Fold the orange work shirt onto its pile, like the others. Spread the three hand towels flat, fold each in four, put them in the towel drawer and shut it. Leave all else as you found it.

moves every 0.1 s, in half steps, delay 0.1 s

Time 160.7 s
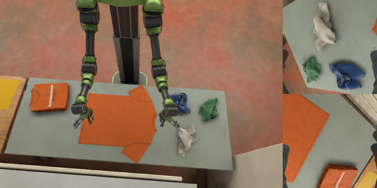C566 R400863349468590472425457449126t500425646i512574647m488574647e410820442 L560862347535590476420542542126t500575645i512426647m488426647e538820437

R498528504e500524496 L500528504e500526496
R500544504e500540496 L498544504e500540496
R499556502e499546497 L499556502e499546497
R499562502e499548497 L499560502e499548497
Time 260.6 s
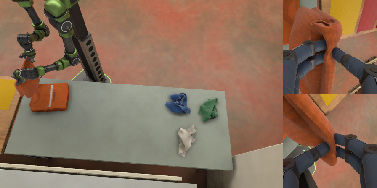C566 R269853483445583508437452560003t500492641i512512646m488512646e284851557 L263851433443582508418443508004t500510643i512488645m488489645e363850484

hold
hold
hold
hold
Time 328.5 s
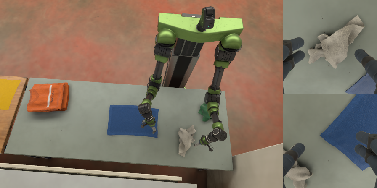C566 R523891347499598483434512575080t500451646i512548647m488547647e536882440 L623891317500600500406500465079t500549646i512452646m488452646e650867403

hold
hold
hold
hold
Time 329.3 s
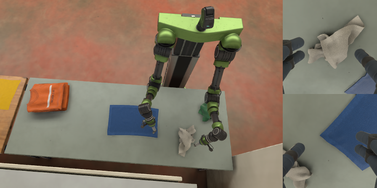C566 R523891346498598483434512575080t500451646i512548647m488547647e536882440 L624894317500600500408500461078t500548646i512453646m488453646e650868405

L498562542500466500500t500495500i500505500m500505500
L496572548500462500500t500486499i500511500m500511500
L495576550498460499500t500495500i500505500m500505500
L495576550498460499500t500499500i500501500m500501500
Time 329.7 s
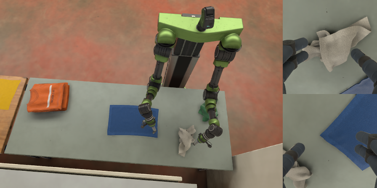C566 R523891346498598483434512575080t500451646i512548647m488547647e536882440 L623906325500600500419500442058t500537645i512462646m488462646e650876417

L496576548498458499500t500494499i500506499m500506499
L496576548500458500500t500497500i500503500m500504500
L496574545500460500500t500494499i500504500
L497562539500466500500t500487498i500511499m500511499
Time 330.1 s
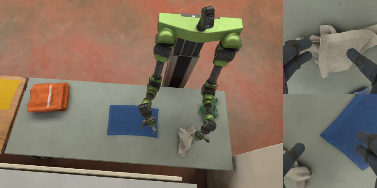C566 R523891346498598483434512575080t500451646i512548647m488547647e536882440 L622920333500600500437500423053t500535645i512465646m488465646e650882430

L497546530498474499500t500497500i500502500m500502500
L498526520t500491498i500508499m500508499
Lt500506501i500497501m500497501
Li500497501m500497501
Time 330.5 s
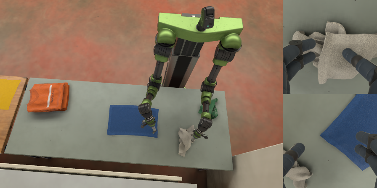C566 R523891346498598483434512575080t500451646i512548647m488547647e536882440 L622926337500600500446500416039t500527644i512471646m488471646e651884435

hold
hold
L503504504495500504500
L502510505489500508500
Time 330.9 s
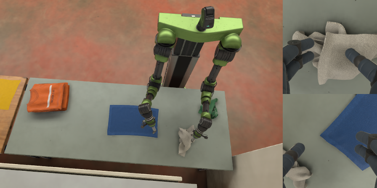C566 R523891346498598483434512575080t500451646i512548647m488547647e536882440 L622926337500600499446499416049t500533645i512467647m488468647e651884436

L501518510483500511500
L500522512476500514500
L500524513473500517500
L500526512472500519500
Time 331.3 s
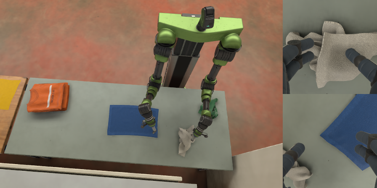C566 R523891346498598483434512575080t500451646i512548647m488547647e536882440 L622930338491599486446484417049t500534645i512467647m488467647e653887445

L498528508472500519500
L497532505475500516500
L496536500
L496538495493498505500
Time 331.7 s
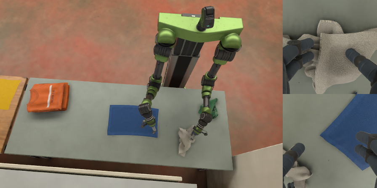C566 R523891346498598483434512575080t500451646i512548647m488547647e536882440 L621935339482594472449467421049t500534645i512467647m488467647e655888453

L495534493
L496526495
L496514498
hold
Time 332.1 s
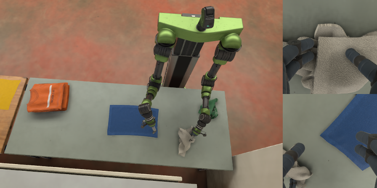C566 R523891346498598483434512575080t500451646i512548647m488547647e536882440 L620941337481594471450466421049t500534645i512467647m488467647e655888452

hold
Lm500499500
hold
Lt500496500i500504500m500504500
Lt500495499i500505499m500504499
Lt500484496i500513497m500512497
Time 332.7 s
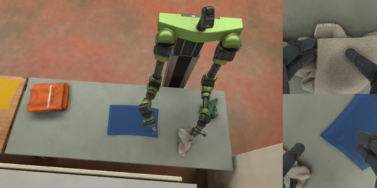C566 R523891346498598483434512575080t500451646i512548647m488547647e536882440 L620941337481594471450466421044t500531645i512470647m488470646e655888452

Lt500475492i500520495m500520495
Lt500476492i500519495m500520495
Lt500482493i500516495m500517495
Lt500489497i500512497m500513497
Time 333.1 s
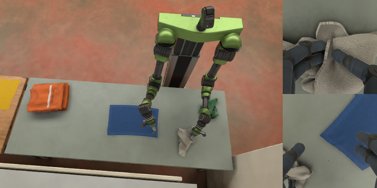C566 R523891346498598483434512575080t500451646i512548647m488547647e536882440 L620941337481594471450466421000t500506637i512489642m488489641e655888452

Lt500492498i500510498m500509498
Lt500493499m500508499
Lt500491497i500510497m500510497
Lt500490496i500511496m500511496
Lt500489495i500512496m500512496
Lt500488495
Li500512495m500512495
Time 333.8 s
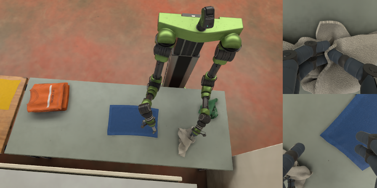C566 R523891346498598483434512575080t500451646i512548647m488547647e536882440 L620941337481594471450466421000t500505640i512492644m488493644e655888452

Lt500487494i500513495m500512495
Lt500487493i500514494m500513494
Lt500486493
Lm500514494
hold
L499488502499502497500
L499472502497504494500i500515493
L499452502496508491500
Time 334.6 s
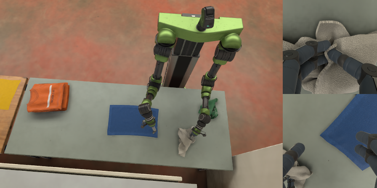C566 R523891346498598483434512575080t500451646i512548647m488547647e536882440 L620939337483594471448466421000t500504640i512493644m488494644e655888452

L498438504493510487500
L495430504493510487500t500485492
L495426504493510487500
L496426503493510487500
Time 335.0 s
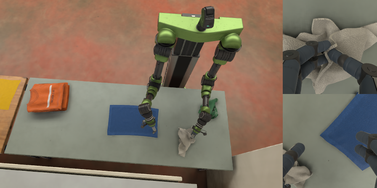C566 R523891346498598483434512575080t500451646i512548647m488547647e536882440 L619927338488594468441467426000t500504641i512493644m488494644e655888453

L496426503493512485500m500514493
L496428503493512485500
L498428504494510485500
L498438504495508488500
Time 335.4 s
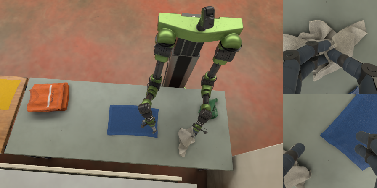C566 R523891346498598483434512575080t500451646i512548647m488547647e536882440 L619915338494593464433470432000t500504641i512493644m488494644e654888451

L498452504496506491500
L498472504
hold
hold
